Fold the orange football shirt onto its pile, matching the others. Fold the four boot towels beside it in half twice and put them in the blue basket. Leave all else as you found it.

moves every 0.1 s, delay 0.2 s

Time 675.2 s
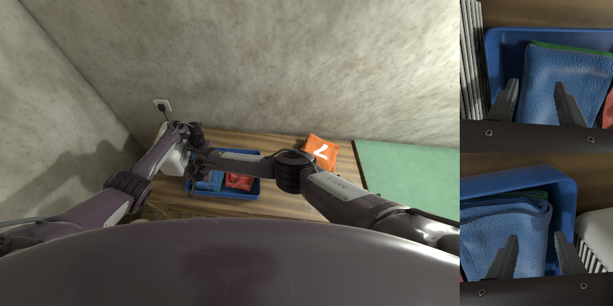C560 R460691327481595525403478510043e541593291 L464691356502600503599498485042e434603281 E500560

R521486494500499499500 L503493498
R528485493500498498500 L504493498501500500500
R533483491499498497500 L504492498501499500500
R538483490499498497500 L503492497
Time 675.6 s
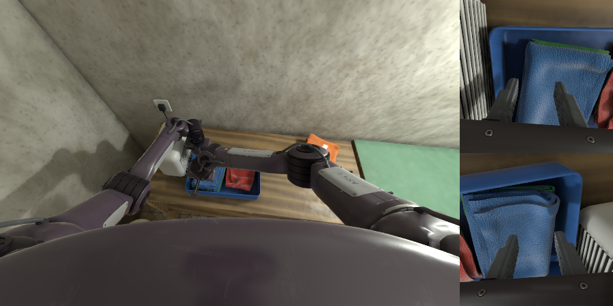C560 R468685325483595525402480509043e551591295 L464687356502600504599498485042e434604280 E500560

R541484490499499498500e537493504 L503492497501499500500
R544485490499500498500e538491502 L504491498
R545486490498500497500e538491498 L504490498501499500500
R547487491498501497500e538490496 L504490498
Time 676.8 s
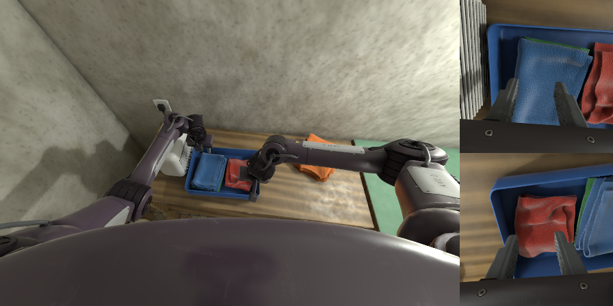C560 R523669315492598519401490510043e598578288 L468677355502600507599499489042e434607277 E500560

R505499499500500499500
hold
hold
hold
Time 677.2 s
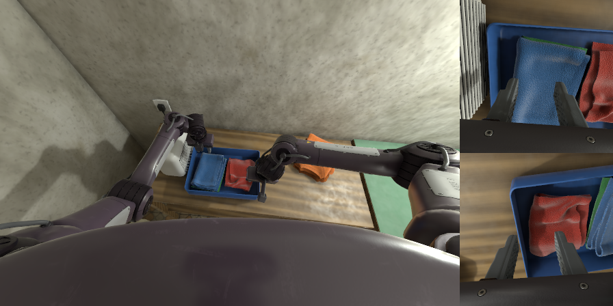C560 R527669315493598518401491510043e601577286 L468676355502600507599499489042e435607277 E500560

hold
R499500499 L499499498
hold
hold
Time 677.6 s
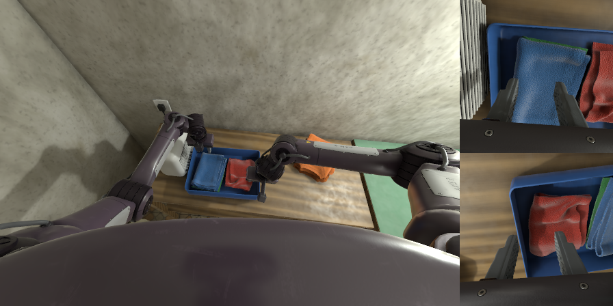C560 R526669315493598518401491510043e601577286 L468676355502600507599499489042e435607277 E500560

hold
L505500498501500499492
L510500498502500498500
L513500497502500497500
L514500497502500496500
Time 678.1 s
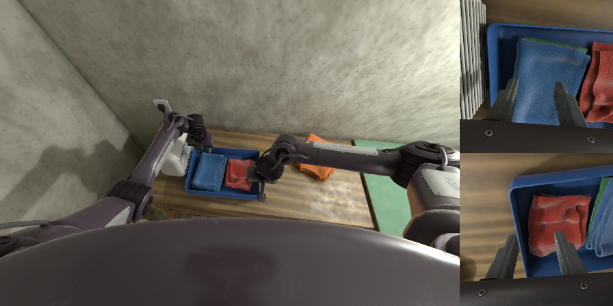C560 R526669315493598518401491510043e601577286 L470677355503600508599498489042e435607276 E500560

L515501498502500496500
L516502498502500497500
L518503497503500497500
L518504497503500496500
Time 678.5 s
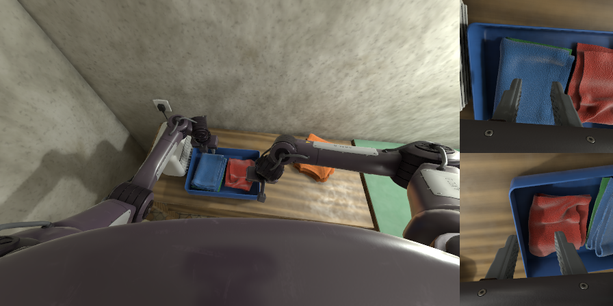C560 R526669315493598518401491510043e601577286 L476677354508599511599493489034e435608275 E500560

L518505497502501496500
R499499499 L518506498502501497500
L518506498502500498500
L518507498502500498500
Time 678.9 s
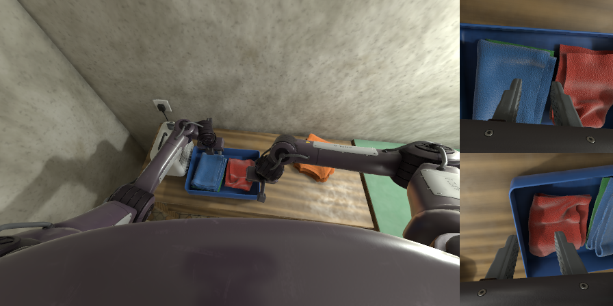C560 R526669315493598518401491510043e601577286 L484680353513598514599488488034e436609274 E500560

L517507498e510499502
L517508499
L518509498
L517510499
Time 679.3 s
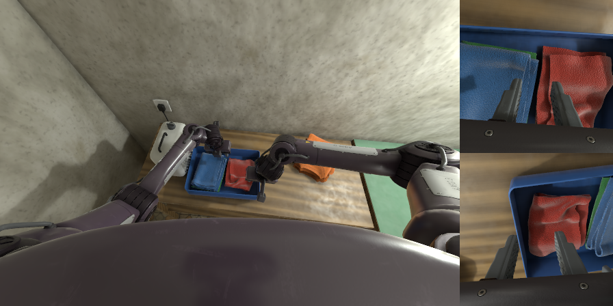C560 R526669315493598518401491510043e601577286 L492684353515598516598487487034e440609274 E500560

L516512499
L514512499
L511512498
L507512498
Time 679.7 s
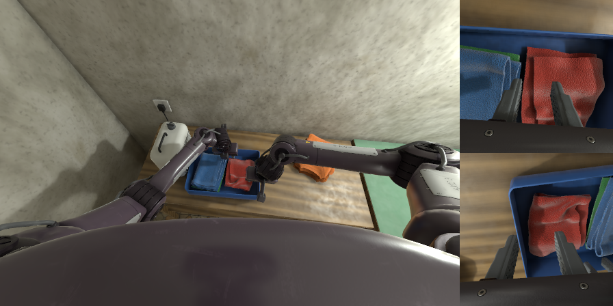C560 R526669315493598518401491510043e601577286 L500689353515598516598487487034e444607277 E500560

L504512499
L502512500
L500511500
L500509500
